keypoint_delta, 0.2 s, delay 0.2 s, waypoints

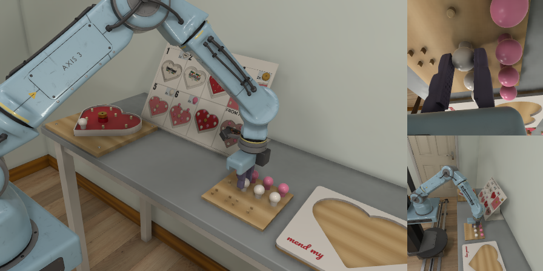R 138 466 664, 0 100 -1, 62 1 79, 24. Base. Camera 1303, 3 47 88, 100 -6 0

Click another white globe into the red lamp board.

R498475501515500520486500482 B500500500
